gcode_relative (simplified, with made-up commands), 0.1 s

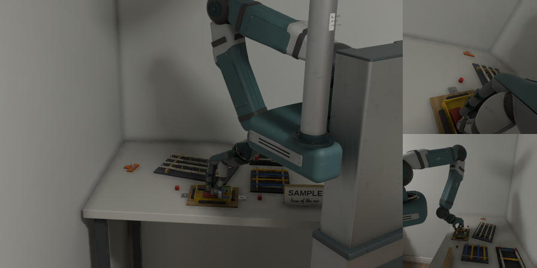R 370 134 46, 6 27 -96, 100 1 6, 5, tips 15 36 124, 21 56 126, 4 55 126. Camera -823 923 768, 79 -50 -36, -53 -85 0

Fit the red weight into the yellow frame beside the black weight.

G91 G1 X0.7 Y-0.1 Z-0.6 A0.0 B0.0 C0.0 S0.2
